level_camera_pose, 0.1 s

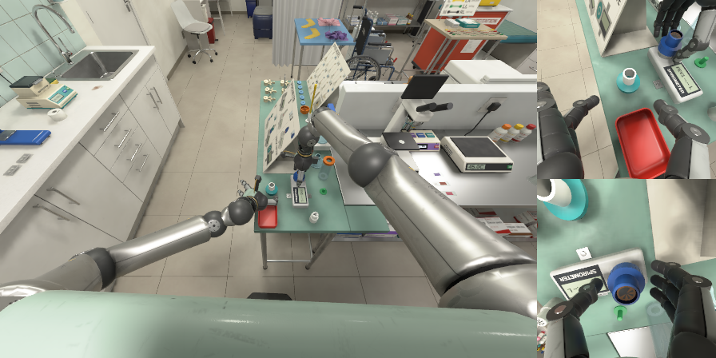R 141 697 529, -1 100 0, 18 0 98, 69, tips 0 -44 145, 23 43 147, 0 43 147, -23 43 147. L -18 671 415, 29 67 68, 92 0 -39, 79, tips 0 49 145, 23 -102 130, 0 -47 147, -23 -102 130. Base. Camera 761, 0 81 59, 100 0 0
R535674382499600500518500598069t500500500i500500500m500500500r500500500 L496668354529567568592500461079t500500500i500500500m500500500r500500500 B500500500

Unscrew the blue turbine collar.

R535674382499600500518500598064t500503500i500496500m500496500r500497500 Lt500501500i500501501r500501501
